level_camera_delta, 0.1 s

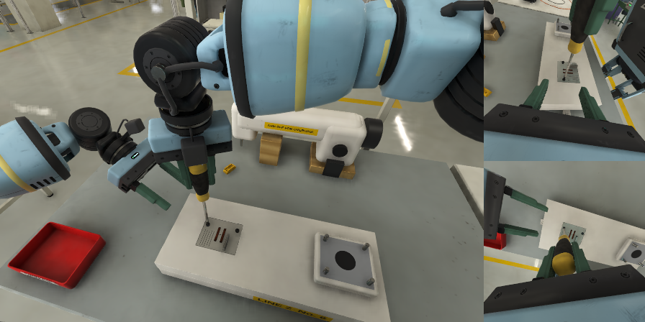R -74 304 263, -1 100 0, 97 1 26, 29. L -144 389 299, 77 53 -36, -42 -1 -91, 60. Base. Head 6 45. Camera 526, 0 70 71, 100 0 0

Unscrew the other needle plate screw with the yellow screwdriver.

R500502501500441500471 L500500500
